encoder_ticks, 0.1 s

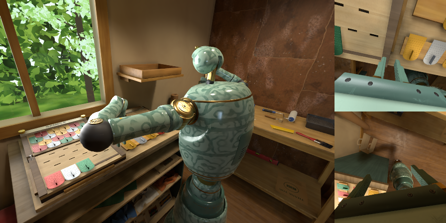R joints 153 90 -115 121 -137 150 -148, 337 -431 240, 0 1 -100, -86 -50 -1, 110. L joints 130 87 -124 133 -124 107 12, 338 368 94, -3 2 -100, 0 -100 -2, 24. Torso joints 285. Base. Camera -266 687 567, 62 -68 -40, -72 -69 6
3789,3077,734,3425,492,3755,363,110,3527,3033,639,3564,632,3266,2188,24,285,0,0,2048

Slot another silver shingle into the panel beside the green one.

3789,3078,734,3425,493,3754,363,110,3479,2921,670,3600,688,3179,2364,24,285,0,0,2048
